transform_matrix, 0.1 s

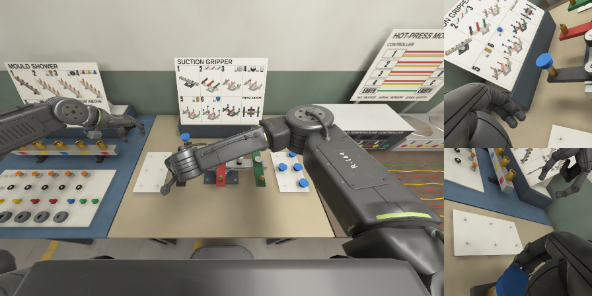R 383 162 159, 3 1 -100, 71 71 3, 30, tips 12 17 105, 20 59 105, 4 59 105, -9 36 47, -18 35 43. L 507 331 221, 0 0 -100, -77 64 0, 40, tips 13 -13 105, 20 -66 106, 5 -66 106, -8 -33 56, -18 -33 50. Base. Head 0 52. Camera 129 2 641, 61 0 -79, 0 -100 0
right matrix: -0.706 0.708 0.026 0.383 0.708 0.706 0.010 0.162 -0.011 0.025 -1.000 0.159; gripper: 0.030; thumb: 0.012 0.017 0.105; index: 0.020 0.059 0.105; middle: 0.004 0.059 0.105; ring: -0.009 0.036 0.047; little: -0.018 0.035 0.043
left matrix: -0.643 -0.766 0.004 0.507 -0.766 0.643 0.001 0.331 -0.003 -0.002 -1.000 0.221; gripper: 0.040; thumb: 0.013 -0.013 0.105; index: 0.020 -0.066 0.106; middle: 0.005 -0.066 0.106; ring: -0.008 -0.033 0.056; little: -0.018 -0.033 0.050
base: 0.000 0.000 0.000
head: -0.002 0.909

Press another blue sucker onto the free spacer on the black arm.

right matrix: -0.706 0.708 0.025 0.384 0.708 0.706 0.008 0.162 -0.011 0.023 -1.000 0.160; gripper: 0.043; thumb: 0.012 0.011 0.105; index: 0.020 0.064 0.105; middle: 0.004 0.064 0.105; ring: -0.009 0.036 0.048; little: -0.018 0.035 0.045
left matrix: -0.643 -0.766 0.003 0.507 -0.766 0.643 0.001 0.331 -0.003 -0.002 -1.000 0.221; thumb: 0.013 -0.012 0.104; ring: -0.008 -0.034 0.055; little: -0.017 -0.033 0.049
head: 0.001 0.907
